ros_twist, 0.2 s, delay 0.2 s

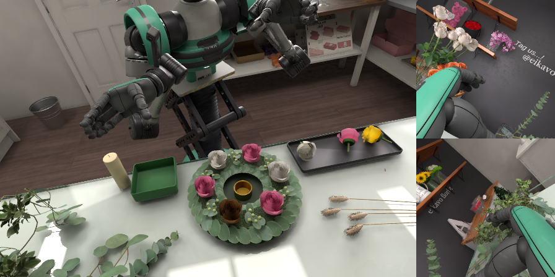R 459 -429 1166, 89 -45 -5, -45 -89 0, 96, tips 15 -12 123, 21 106 124, 4 106 125, -13 107 122, -28 104 102. L 487 -40 1256, 54 -84 -9, -80 -47 -37, 96, tips 15 12 123, 21 -106 124, 4 -106 125, -13 -107 122, -28 -104 102. Camera 892 -459 1428, -68 34 -66, 54 83 -13

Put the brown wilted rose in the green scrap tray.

right_twist: {linear: {x: 0.033, y: 0.028, z: -0.047}, angular: {x: -0.09, y: 0.20, z: 0.35}}
right_gripper: {position: 0.096}
right_thumb: {thumb_x: 0.000, thumb_y: 0.010, thumb_z: 0.005}
right_index: {index_x: 0.000, index_y: -0.010, index_z: 0.005}
right_middle: {middle_x: 0.000, middle_y: -0.010, middle_z: 0.000}
right_ring: {ring_x: 0.000, ring_y: -0.010, ring_z: 0.000}
right_little: {little_x: 0.000, little_y: -0.005, little_z: 0.005}
left_twist: {linear: {x: 0.000, y: 0.000, z: 0.000}, angular: {x: 0.00, y: 0.00, z: 0.00}}
left_gripper: {position: 0.096}
left_thumb: {thumb_x: 0.000, thumb_y: 0.000, thumb_z: 0.000}
left_index: {index_x: 0.000, index_y: 0.000, index_z: 0.000}
left_middle: {middle_x: 0.000, middle_y: 0.000, middle_z: 0.000}
left_ring: {ring_x: 0.000, ring_y: 0.000, ring_z: 0.000}
left_little: {little_x: 0.000, little_y: 0.000, little_z: 0.000}
